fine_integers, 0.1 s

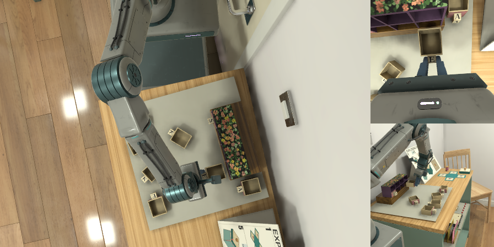R 642 119 873, -6 33 -94, 98 18 0, 19. Camera 559 80 2214, -7 0 -100, 9 100 -1
64244,11868,87294,-18391,-21967,-3102,1934

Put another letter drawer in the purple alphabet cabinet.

64271,12070,87381,-18374,-21975,-3102,1768
